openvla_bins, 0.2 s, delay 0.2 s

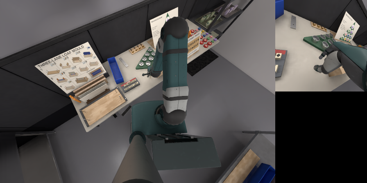R 105 -175 937, -12 37 92, 7 -92 38, 16, tips 15 25 124, 16 69 125, 6 43 74. Base. Head -3 68. Camera 893, 0 -37 -93

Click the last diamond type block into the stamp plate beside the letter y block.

135 129 138 128 129 131 43 128 128 128 128 128 128 128 128 128 128 128 128 128 128
